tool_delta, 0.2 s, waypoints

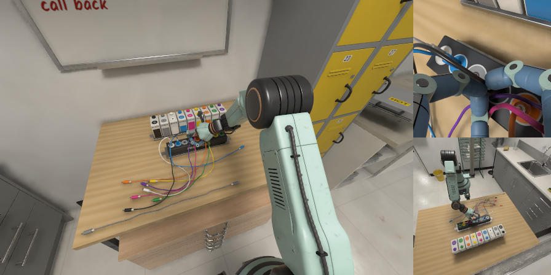R -90 567 580, -77 60 22, 64 70 31, 2, tips 0 -3 132, 14 4 132, -9 2 131. Base. Camera 646, 0 70 72, 100 0 0

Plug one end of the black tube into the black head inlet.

R502502499500501500503t500511489i480492484m515494485 B500500500
